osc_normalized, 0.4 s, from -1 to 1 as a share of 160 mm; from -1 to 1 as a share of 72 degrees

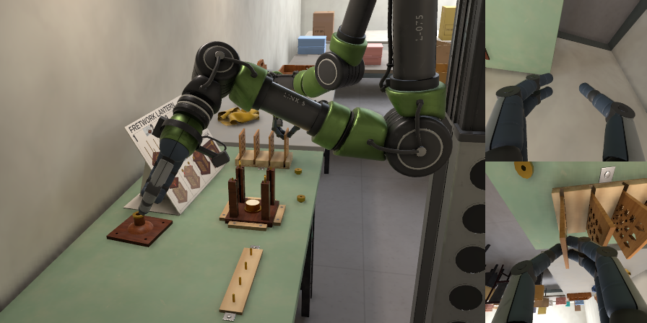R 355 -596 898, 0 -40 -92, 100 1 0, 2, tips 0 -11 145, 12 8 146, -12 8 146. L 445 354 1104, 46 17 -87, -20 98 9, 40, tips 0 29 145, 12 -28 146, -12 -28 146. Base. Camera 135 976 1441, 22 -90 -38, -97 -23 -3

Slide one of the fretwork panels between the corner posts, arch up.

[0.029, 0.161, 0.364, -0.001, -0.001, 0.124, 1.00, 0.000, 0.000, 0.000, 0.000, -0.006, -0.004, 0.000, -0.006, -0.003, 0.000, 0.000, 0.000, 0.000, 0.000, 0.000, 0.37, 0.000, 0.000, 0.000, 0.000, 0.000, 0.000, 0.000, 0.000, 0.000, 0.000, 0.000, 0.000]
